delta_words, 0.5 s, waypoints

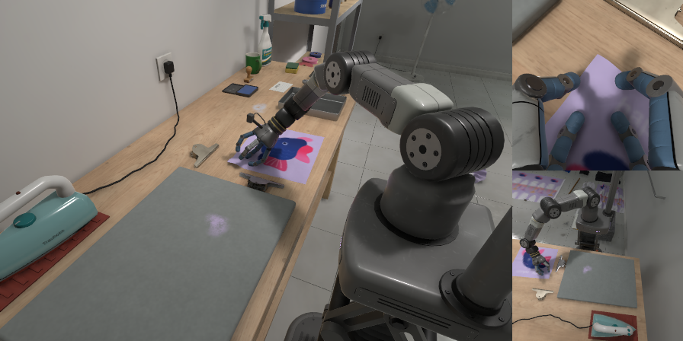R -18 560 827, -68 71 -18, 30 50 81, 46, tips 0 -31 123, 31 0 123, 0 29 122, -28 0 122. Camera 585, 2 60 80, 100 -3 0

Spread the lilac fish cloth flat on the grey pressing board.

R down 6 near 2 tipaway 0 open 6t500483500i514500500m500491501r509500501
